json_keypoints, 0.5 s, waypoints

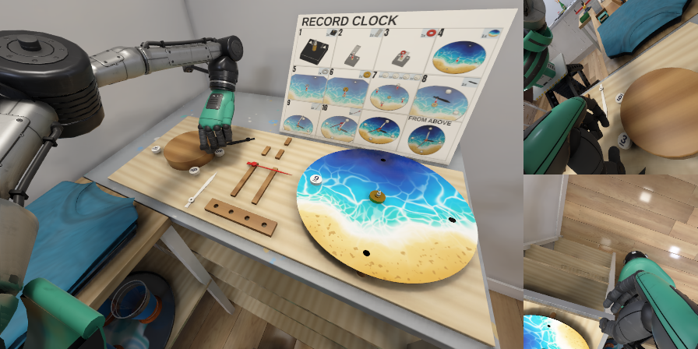R 338 -346 117, 40 82 -40, -17 -37 -92, 14, tips 15 32 125, 21 62 126, 4 62 126, -12 61 122, -28 64 109. L 541 332 43, 0 -1 -100, 100 5 0, 19, tips 17 -23 106, 17 -71 107, 6 -44 74, -10 -41 66, -21 -39 60. Base. Head 23 32. Camera 191 35 370, 62 33 -71, 38 -92 -10
{"right": {"points": [289.8, -444.7, 164.9, 341.1, -339.7, 132.6, 335.3, -352.3, 101.0], "thumb": [14.7, 32.1, 124.7], "index": [21.0, 61.6, 125.6], "middle": [3.7, 61.6, 125.7], "ring": [-12.3, 61.5, 121.7], "little": [-27.8, 63.8, 108.7]}, "left": {"points": [541.1, 332.3, 163.2, 560.6, 332.5, 43.2, 521.8, 330.6, 43.2], "thumb": [16.8, -23.4, 106.4], "index": [16.8, -70.7, 107.4], "middle": [6.4, -43.6, 74.5], "ring": [-9.7, -40.6, 66.1], "little": [-21.3, -38.9, 59.6]}, "base": [0.0, 0.0, 0.000], "head": [0.399, 0.559]}

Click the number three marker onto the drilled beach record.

{"right": {"points": [289.8, -444.9, 164.8, 341.1, -339.9, 132.5, 335.3, -352.5, 100.9], "thumb": [14.7, 32.3, 124.7], "index": [21.1, 62.3, 125.5], "ring": [-12.3, 61.4, 121.7], "little": [-27.7, 64.2, 108.8]}, "left": {"points": [541.9, 339.3, 130.2, 562.0, 340.2, 10.4, 523.7, 338.2, 10.1], "thumb": [16.7, -23.5, 106.5], "index": [16.5, -70.3, 107.6], "middle": [6.4, -43.3, 74.5], "ring": [-9.7, -40.8, 65.9], "little": [-20.7, -38.9, 59.5]}, "base": [0.1, 0.0, 0.000]}
